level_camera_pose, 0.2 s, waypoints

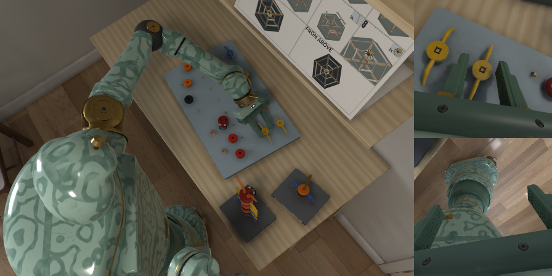R -101 894 29, 0 100 0, 10 0 -99, 110. L 68 1145 501, 47 70 -54, -76 0 -66, 36. Base. Camera 1187, -10 92 39, 99 11 0
R475723257500600500510500401110 L517786375547570446424500434036 B500500500

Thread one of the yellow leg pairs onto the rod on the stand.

L517786375547569446424500434018
